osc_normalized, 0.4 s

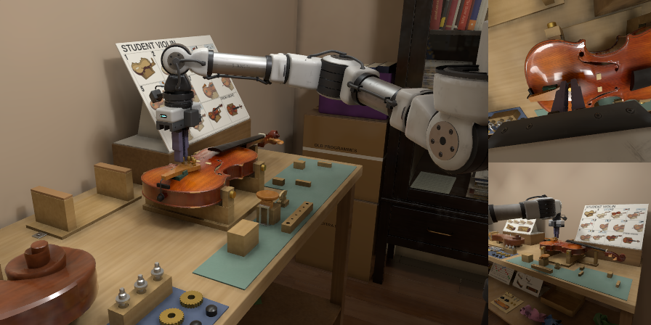R 828 -121 136, 0 1 -100, -14 -99 -1, 8. Base. Camera 336 758 464, 33 -88 -33, -94 -35 0

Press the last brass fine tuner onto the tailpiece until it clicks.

[0.000, 0.000, 0.000, 0.000, 0.000, 0.000, 0.67, 0.000, 0.000, 0.000]
